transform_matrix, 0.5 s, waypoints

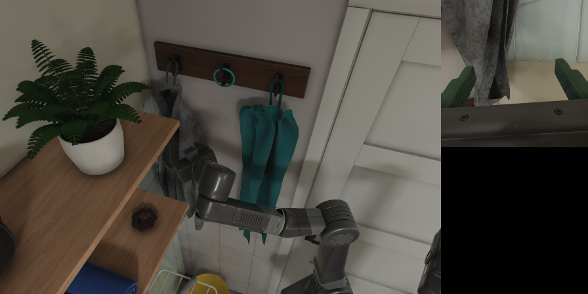R 454 402 1612, 91 10 -40, -15 98 -11, 98. Camera -175 576 2275, 64 -31 -70, -43 -90 0
matrix: -0.383 -0.154 0.911 0.454 -0.158 0.982 0.100 0.402 -0.910 -0.106 -0.401 1.612; gripper: 0.098

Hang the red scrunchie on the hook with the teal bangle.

matrix: -0.622 -0.561 0.547 0.386 -0.427 0.828 0.363 0.528 -0.656 -0.008 -0.754 1.503
